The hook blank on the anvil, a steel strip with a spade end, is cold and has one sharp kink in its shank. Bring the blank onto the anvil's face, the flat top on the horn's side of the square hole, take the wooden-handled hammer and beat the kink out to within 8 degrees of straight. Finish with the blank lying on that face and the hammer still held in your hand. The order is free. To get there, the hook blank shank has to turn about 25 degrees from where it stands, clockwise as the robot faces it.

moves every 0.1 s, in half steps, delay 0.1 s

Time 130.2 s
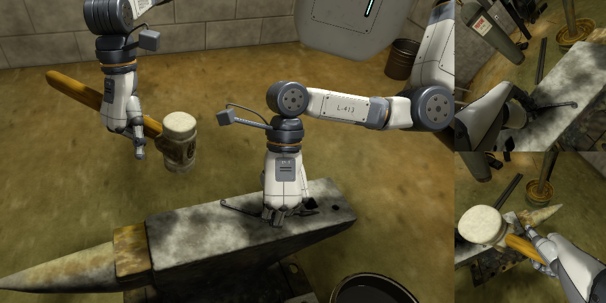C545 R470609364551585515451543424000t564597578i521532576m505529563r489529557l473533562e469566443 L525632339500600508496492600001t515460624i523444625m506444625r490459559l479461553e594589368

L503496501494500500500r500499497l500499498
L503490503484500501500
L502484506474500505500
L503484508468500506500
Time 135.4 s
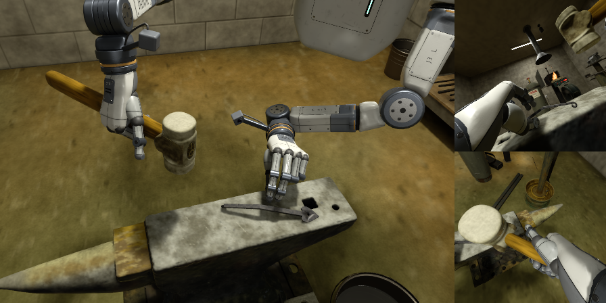C545 R470609364551585515451543424000t564597578i521532576m505529563r489529557l473533562e469566443 L528626348483554418490582556021t514474625i523438625m507438625r490460566l478461560e599603387

L511476509533500493500t501498500i500497501m500497500
L513476506533500493500
L515478501533500493500t500503499i500496500m500496500
L516482497535500492500
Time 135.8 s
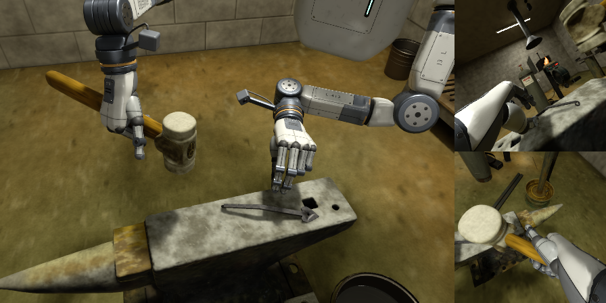C545 R470609364551585515451543424000t564597578i521532576m505529563r489529557l473533562e469566443 L531622350486574434495566575022t515472625i523435626m507435625r490460566l478461560e604602384

L517484494535500492500t500504500i500496500m500496500
L520488491533500493500
L521490489533500493500t500504500i500495500m500496500
L524492483533500493500e510490480
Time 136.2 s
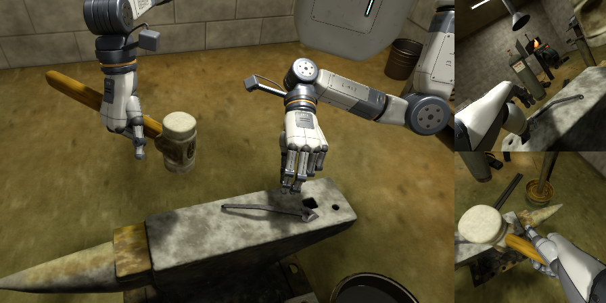C545 R470609364551585515451543424000t564597578i521532576m505529563r489529557l473533562e469566443 L535621349491590457499544590030t515476625i524431626m507431625r490460566l478461560e607602382

L523494480533500493500t500504500i500496500m500496500e511488477
L526498476535500492500i500497500m500497500
L527500474534500495500t500505500i500496500m500495500
L526502472532500494500
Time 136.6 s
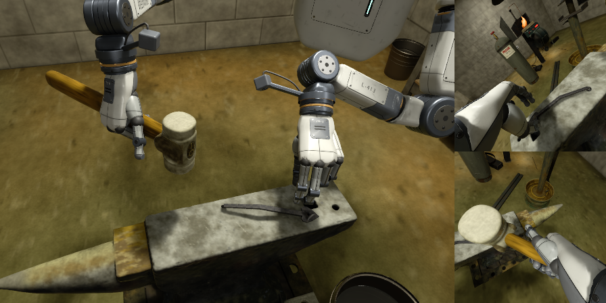C545 R470609364551585515451543424000t564597578i521532576m505529563r489529557l473533562e469566443 L541621344496598482500518598039t514480625i524426626m507426626r490460566l478461560e609599378

L525504475528500495500
L520504478521500495500i500499500
L514502485514500497500
L508500491508500499500
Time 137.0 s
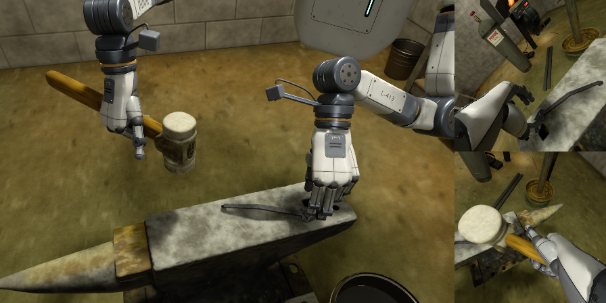C545 R470609364551585515451543424000t564597578i521532576m505529563r489529557l473533562e469566443 L545622340500600499501501600044t514482624i524424625m507424626r490460566l478461560e610598375

hold
hold
hold
L503502501499500503500t501488500i500512500m500512500
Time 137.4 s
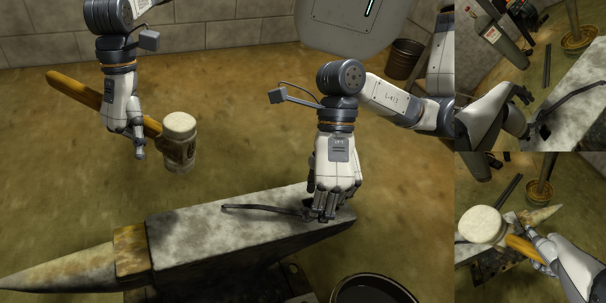C545 R470609364551585515451543424000t564597578i521532576m505529563r489529557l473533562e469566443 L545622340500600500501500600044t514483624i524424625m507424626r490460566l478461560e610597375

L503504503497500503500
L503502501497500503500t500488500i500513500m500513500
L501500502t500489500m500508500
Li500506500m500506500
